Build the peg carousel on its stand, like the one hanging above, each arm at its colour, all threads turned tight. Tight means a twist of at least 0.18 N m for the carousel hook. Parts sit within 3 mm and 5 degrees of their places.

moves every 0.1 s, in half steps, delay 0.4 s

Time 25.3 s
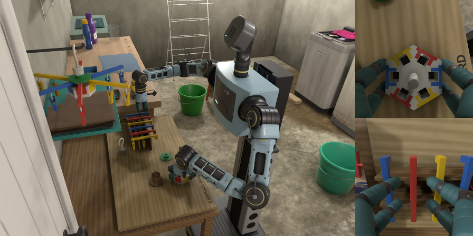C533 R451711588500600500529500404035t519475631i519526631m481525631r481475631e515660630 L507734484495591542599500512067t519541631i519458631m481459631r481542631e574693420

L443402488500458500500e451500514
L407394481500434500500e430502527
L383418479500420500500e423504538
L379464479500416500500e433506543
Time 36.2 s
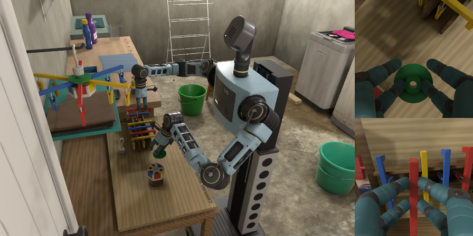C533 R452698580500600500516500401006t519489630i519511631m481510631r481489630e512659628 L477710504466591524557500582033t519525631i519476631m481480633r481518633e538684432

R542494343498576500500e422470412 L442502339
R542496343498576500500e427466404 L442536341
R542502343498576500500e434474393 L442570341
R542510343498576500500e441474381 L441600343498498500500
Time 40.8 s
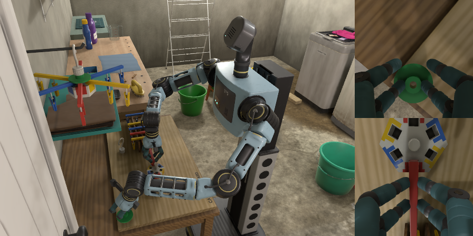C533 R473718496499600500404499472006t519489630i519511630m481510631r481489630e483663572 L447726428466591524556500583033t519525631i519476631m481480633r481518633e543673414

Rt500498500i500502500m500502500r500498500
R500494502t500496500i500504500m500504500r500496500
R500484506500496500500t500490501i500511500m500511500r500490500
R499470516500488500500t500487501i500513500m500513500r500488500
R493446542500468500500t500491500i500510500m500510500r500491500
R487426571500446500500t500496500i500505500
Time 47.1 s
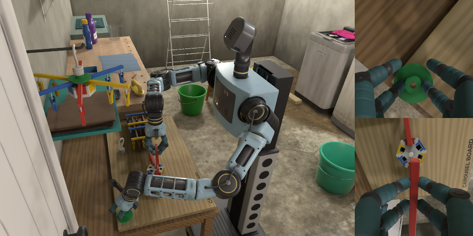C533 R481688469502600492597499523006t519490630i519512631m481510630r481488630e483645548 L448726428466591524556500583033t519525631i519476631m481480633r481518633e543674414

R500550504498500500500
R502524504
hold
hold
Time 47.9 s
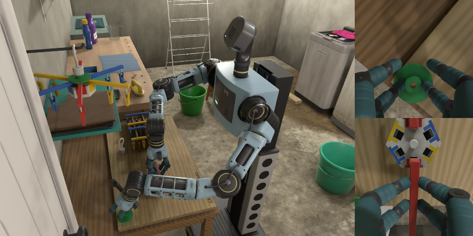C533 R482709465503600491596500528006t519490630i519512631m481510630r481488630e485653547 L448726428466591524556500583033t519525631i519476631m481480633r481518633e543673414

hold
hold
R502498504
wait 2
R502500502
R502502500500494500500
R504504498502490498500
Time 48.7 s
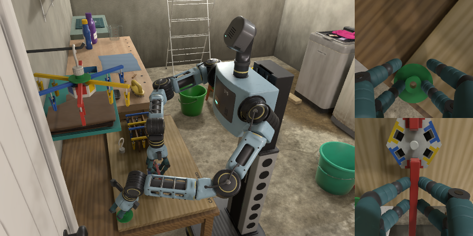C533 R482709466503600490596500528006t519490630i519512631m481510630r481488630e485653548 L448726428466591524556500583033t519525631i519476631m481480633r481518633e543673414

R504506498
R504506500
R502506502
R502504502
R502506502
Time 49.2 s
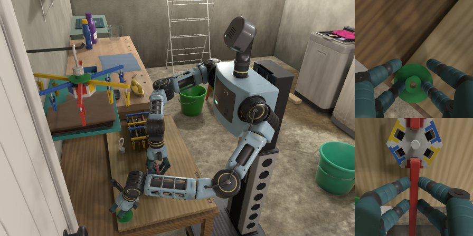C533 R482710465504600491595499532006t519490630i519512631m481510630r481488630e485653547 L448726428466591524556500583033t519525631i519476631m481480633r481518633e543673414

R502510502
R502512502
R502514502
R502512500
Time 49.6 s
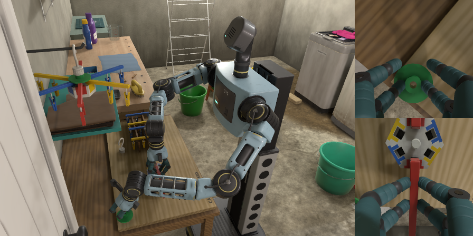C533 R482711465504600492595499533006t519490630i519512631m481510630r481488630e486654546 L448726428466591524556500583033t519525631i519476631m481480633r481518633e543673414

R502512500
R502512500
R502512502
hold
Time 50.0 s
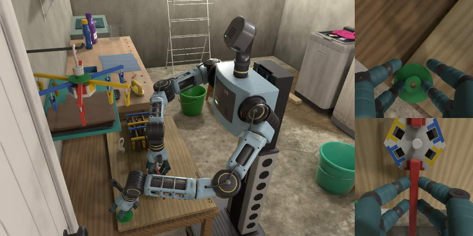C533 R482713465504600492595499533006t519490630i519512631m481510630r481488630e486654546 L448726428466591524556500583033t519525631i519476631m481480633r481518633e543673414

hold
hold
hold
R502498502t500510496i500483492m500485493r500515493
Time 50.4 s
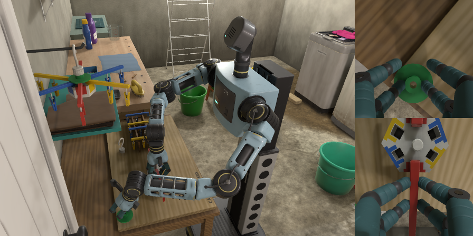C533 R482716465504600492595499533006t519490630i519512631m481510630r481488630e487655546 L448726428466591524556500583033t519525631i519476631m481480633r481518633e543673414

Rt500501500i500501500m500499500r500499500
R502496502t500498500i500502500m500502500r500498500
R502492502t500496500i500504500m500504500r500496500
R502482502t500489500i500510500m500511500r500490500
R502470504t500486500i500512500m500514500r500487500
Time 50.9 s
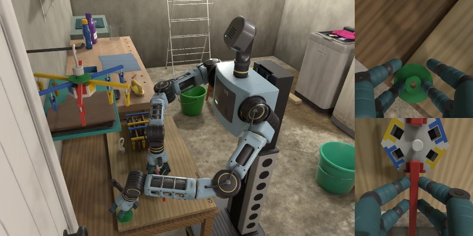C533 R482716465504600492595499533006t519489631i519512631m481510630r481488630e487656546 L448726428466591524556500583033t519525631i519476631m481480633r481518633e543673414

R499450516500508502500t500490500i500509500m500510500r500492500
R494434534502518502500t500496500
R487436567502538500500
R479450599504556500500e469484590
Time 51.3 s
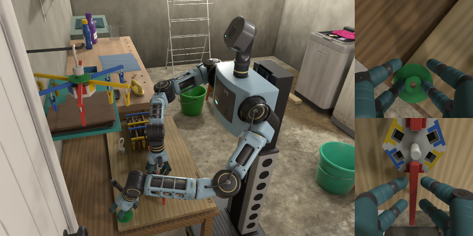C533 R482714464504600492595499533022t519481631i519519631m481518631r481481631e487655546 L448726428466591524556500583033t519525631i519476631m481480633r481518633e543673414

R472472630504574500500e470490614
R467488648506586498500
R466498656506592498500
R466500660506594496500
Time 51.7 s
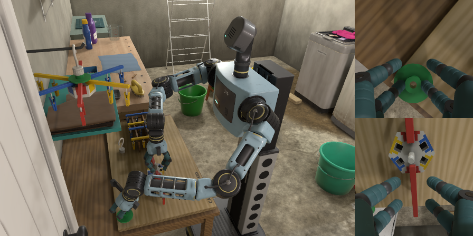C533 R481704471502600492598500520035t519475631i519526631m481525631r481475631e484652550 L448726428466591524556500583033t519525631i519476631m481480633r481518633e543673414

R466500660506596496500
R466500660506596496500
R466504660506596494500
R466512656506592494500e545490624
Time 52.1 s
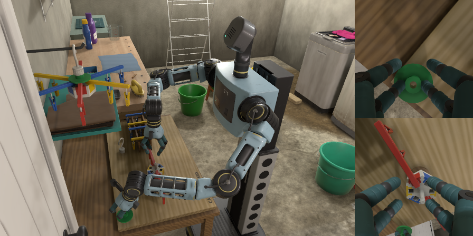C533 R475702495498600494596500472035t519475631i519526631m481525631r481475631e480651572 L447726428466591524556500583033t519525631i519476631m481480633r481518633e543674414

R469528642506584494500
R475542622506572496500
R484546587504552496500
R490538553502532498500
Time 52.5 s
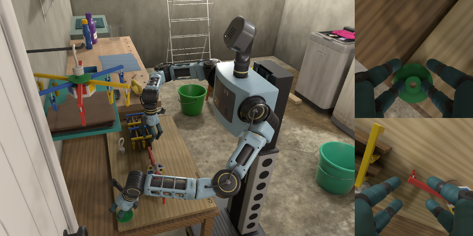C533 R468703524498600497562499421035t519475631i519526631m481525631r481475631e485651600 L448726428466591524556500583033t519525631i519476631m481480633r481518633e543674414

R496524526
R499510510502506500500
hold
hold
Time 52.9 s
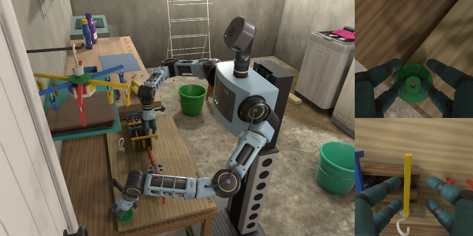C533 R465709540500600500533500406035t519475631i519526631m481525631r481475631e491651611 L448726428466591524556500583033t519525631i519476631m481480633r481518633e543673414

hold
R502500500
hold
R502500498
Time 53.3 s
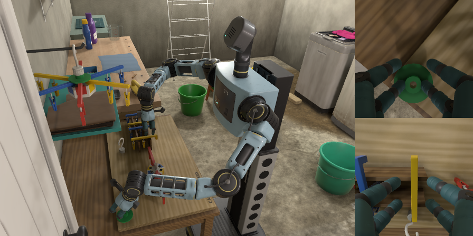C533 R464711542500600500529500404035t519475631i519526631m481525631r481475631e493652613 L447726428466591524556500583033t519525631i519476631m481480633r481518633e543673414

R502500498
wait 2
R502506500t500505500i500495499m500496500r500504500
R502516500498500500500i500495499
R502532500t500505500i500495500m500496500
R502542500t500505500i500496500m500496500r500504500
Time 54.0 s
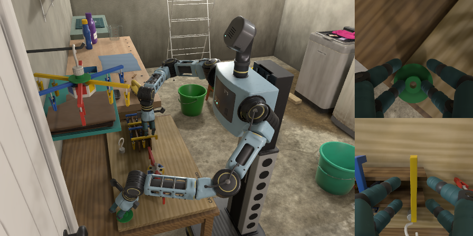C533 R464711542500600501529501404035t519475631i519526631m481525631r481475631e493652613 L447726428466591524556500583033t519525631i519476631m481480633r481518633e543673414

R502542500t500504500i500496500m500496500r500504500
R502532500t500505500i500496500m500496500
Rt500505500i500496500m500496500r500504500
Rt500504500i500496500m500496500
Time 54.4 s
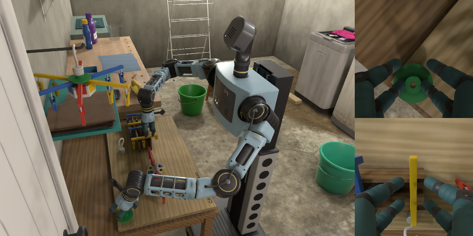C533 R464714542500600500529500404025t519480631i519521631m481521631r481478631e493653613 L448726428466591524556500583033t519525631i519476631m481480633r481518633e543673414

Rt500505500i500496500m500496500r500504500
R502500500t500505500i500496500m500496500r500504500
Rt500505500i500496500m500496500
Rt500499500i500501500m500496500r500504500
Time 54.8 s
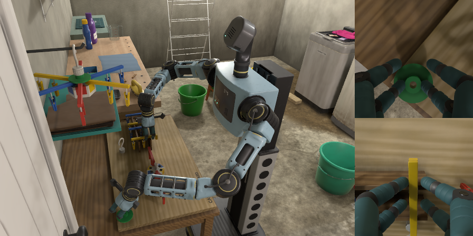C533 R464720542500600500529500404013t519487631i519516631m481516631r481483631e493655612 L447726428466591524556500583033t519525631i519476631m481480633r481518633e543673414

R502492500m500501500
R502480500t500506497i500492497m500494497r500506498
R502454500t500515494i500479491m500482491r500517492
R502424500t500521490i500470484m500471484r500527485
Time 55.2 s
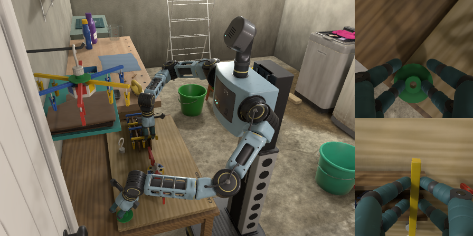C533 R464720542500600500529500404009t519490632i519515631m481513631r481486631e493655612 L448726428466591524556500583033t519525631i519476631m481480633r481518633e543673414

R502406494500502500500t500521489i500469482m500470483r500528483
R501404484500506500500t500520489m500471483
R501424456500512500500e469476460
R498450420500520500500
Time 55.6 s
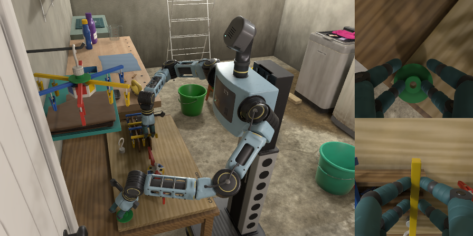C533 R464714542500600500529500404006t519491630i519513631m481511630r481489630e493653613 L447726428466591524556500583033t519525631i519476631m481480633r481518633e543673414

R497474383500530500500
R497490355500536500500
R496496341500540500500
R498498333500542500500
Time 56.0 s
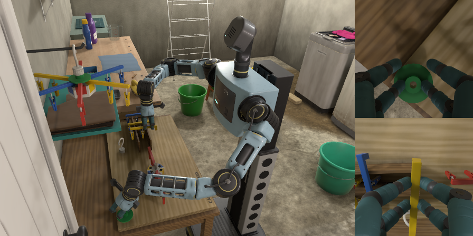C533 R464701538500600500525500403006t519491630i519513631m481511630r481489630e491650611 L448726428466591524556500583033t519525631i519476631m481480633r481518633e543673414

R498502337500542502500
R499510346498540502500
R498528367498534504500
R499552402498526504500e515512399
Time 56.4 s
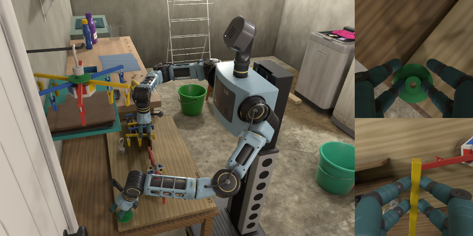C533 R463699514501600500504500400006t519491630i519513631m481511630r481489630e482650591 L447726428466591524556500583033t519525631i519476631m481480633r481518633e543673414

R500564440498516502500e517520437
R500560472e512520469
R499544492496504502500
hold
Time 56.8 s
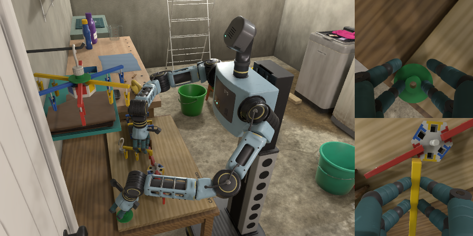C533 R462703487501600501480501402006t519492630i519513631m481511630r481489630e481652561 L448726428466591524556500583033t519525631i519476631m481480633r481518633e543673414

hold
hold
hold
hold
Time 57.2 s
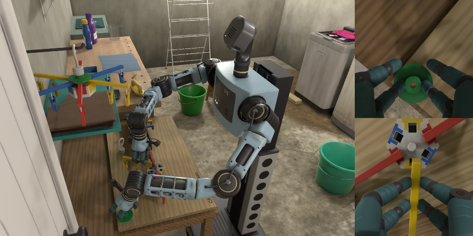C533 R462711483500600500477500403006t519492630i519513631m481511630r481489630e483654557 L448726428466591524556500583033t519525631i519476631m481480633r481518633e543673414

hold
R502498504
hold
R502498504
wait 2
R502498504500496500500
R501498508500490500500
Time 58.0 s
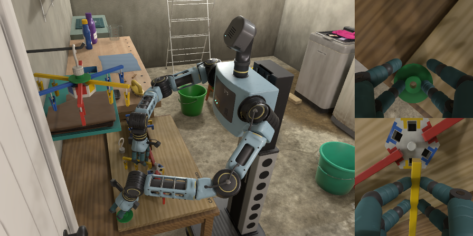C533 R462711483500600500476500403006t519492630i519513631m481511630r481489630e483655557 L448726428466591524556500583033t519525631i519476631m481480633r481518633e543673414

R501500508500488500500
R499502508
R502504504
R502504502
R502504502
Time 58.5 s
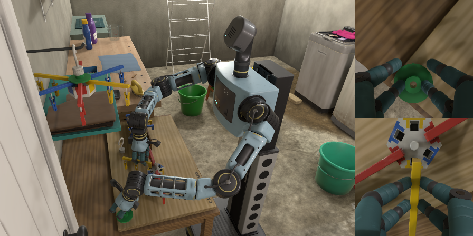C533 R462711484500600500479500402006t519492630i519513631m481511630r481489630e482655558 L448726428466591524556500583033t519525631i519476631m481480633r481518633e543673414

R502504502
R502506502
R502506502
R502508502i500469481m500472484r500527484
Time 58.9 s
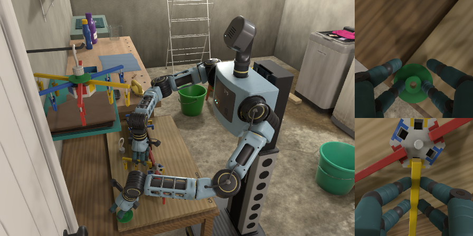C533 R462712484500600500482500402006t519492630i519513631m481511630r481489630e482655558 L448726428466591524556500583033t519525631i519476631m481480633r481518633e543673414

R502508502
R502510502
R502512504
R502512504
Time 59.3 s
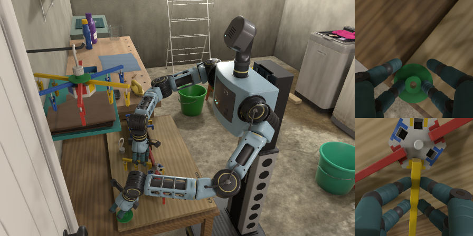C533 R462713484500600500482500402006t519491630i519513631m481511630r481489630e483656558 L448726428466591524556500583033t519525631i519476631m481480633r481518633e543673414

R502512504
R502512502
R502512502
R502510502
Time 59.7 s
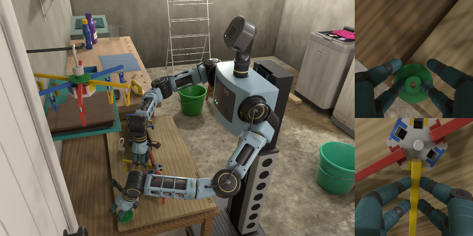C533 R462715484500600500482500402006t519491630i519513631m481511630r481489630e483656558 L448726428466591524556500583033t519525631i519476631m481480633r481518633e543673414

hold
hold
hold
R502498502t500515493i500475487m500478489r500521489
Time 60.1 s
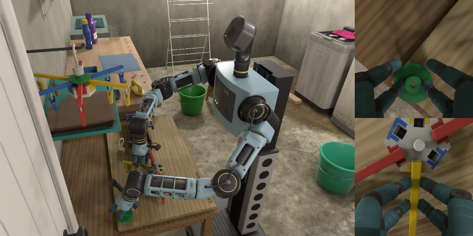C533 R462717484500600500482500402006t519491630i519513631m481511630r481489630e483657558 L448726428466591524556500583033t519525631i519476631m481480633r481518633e543673414

R502496502t500505498i500491497m500492497r500507497
Rt500499500i500501500m500501500r500499500
R502494502t500497500i500503500m500503500r500497500
R502484504t500495500i500505500m500505500r500495500
R502470506t500484500i500514500m500514500r500486500
R501448516500498502500t500486500i500511500m500511500r500488500
R499432534500496500500t500491500i500506500r500492500
